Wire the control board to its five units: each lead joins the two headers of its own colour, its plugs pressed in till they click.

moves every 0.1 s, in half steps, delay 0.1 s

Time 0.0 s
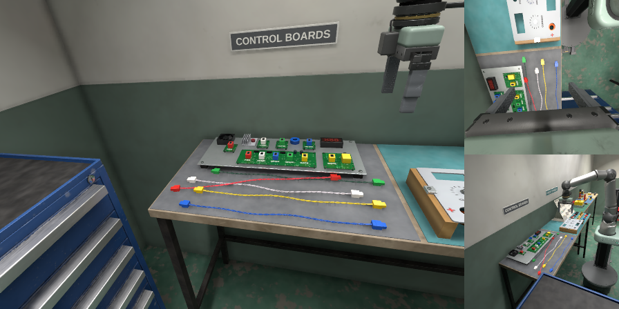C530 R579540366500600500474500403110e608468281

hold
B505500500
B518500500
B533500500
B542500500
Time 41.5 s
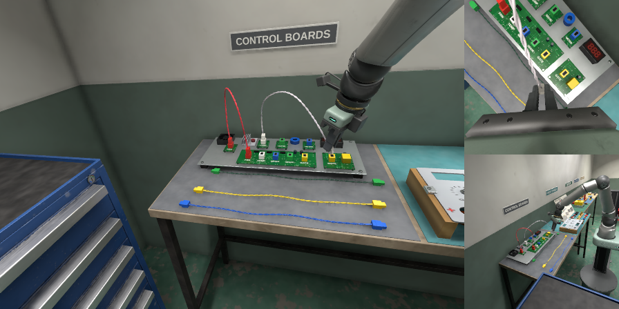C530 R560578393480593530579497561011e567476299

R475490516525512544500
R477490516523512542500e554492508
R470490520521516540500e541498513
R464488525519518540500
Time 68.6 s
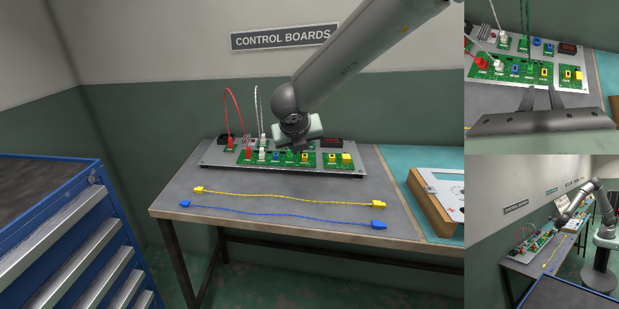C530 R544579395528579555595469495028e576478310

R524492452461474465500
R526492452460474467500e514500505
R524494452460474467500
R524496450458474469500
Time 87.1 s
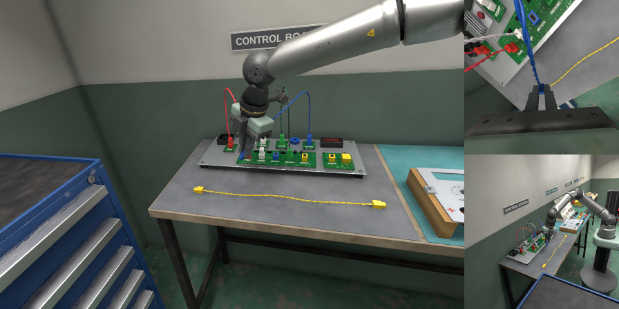C530 R505578395482596519559526424011e593500342

R549486536537470465500
R549488538535470465500
R547492540533472462500
R547498544533474460500
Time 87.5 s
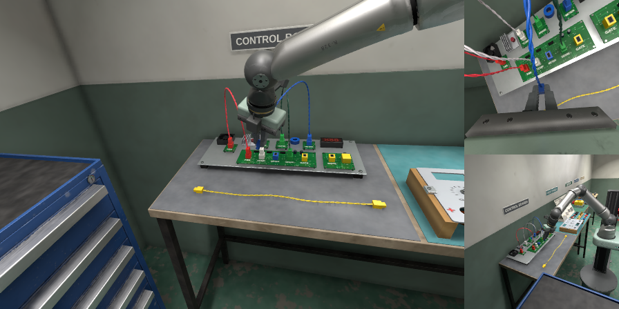C530 R518574404501589546584523452011e591492334

R542504549531474458500e482500497
R538512553527478460500e481512509
R528530550518484469500
R517544539512490481500
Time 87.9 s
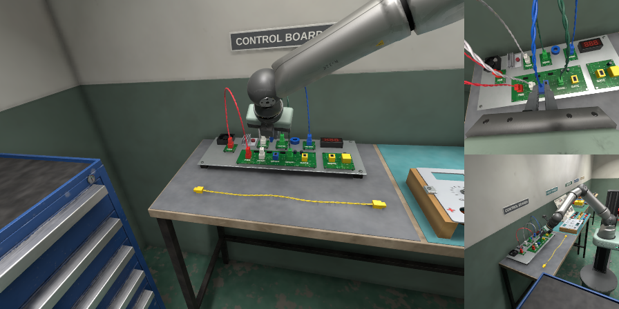C530 R527576415516574565596504472011e587494336

R510546525
R503538508
R500522500500500500500
hold
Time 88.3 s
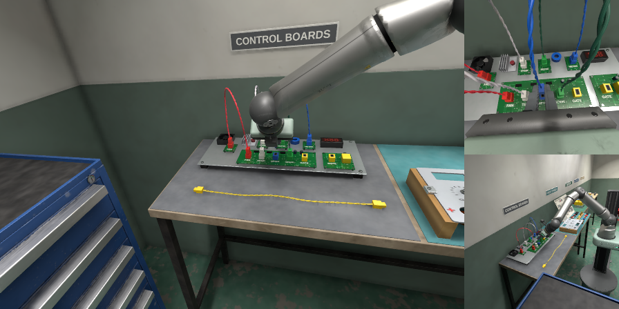C530 R529585419519571568597499474011e585498339

hold
hold
R502510498
R502522498
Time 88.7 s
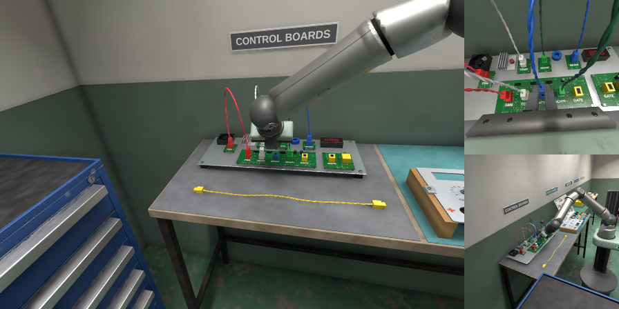C530 R529586419519571568597499475011e585498339

R500522500502500500500
R498514500
R500512498
R500514500
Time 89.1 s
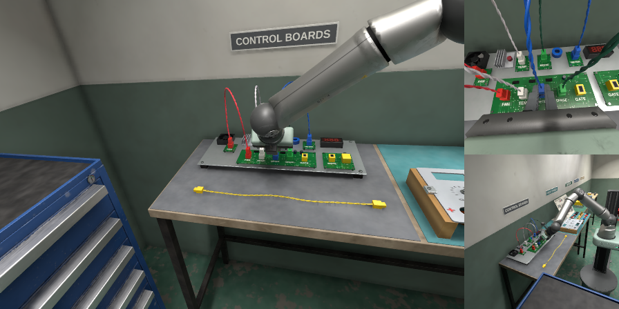C530 R529590419518570569597499475011e584500340

R502518500
R502524502
R502528504
R504534506e505520516
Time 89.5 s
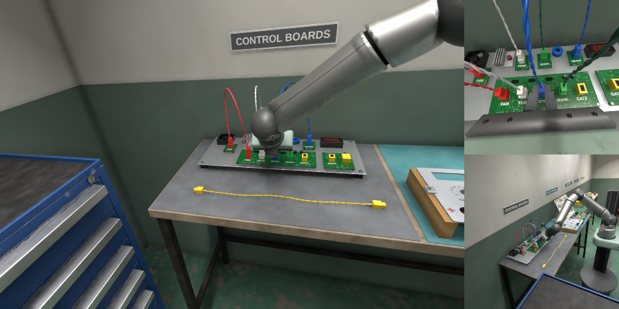C530 R529591419519569570597499475011e583501341

hold
R504526506
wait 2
R502516504
R502506500
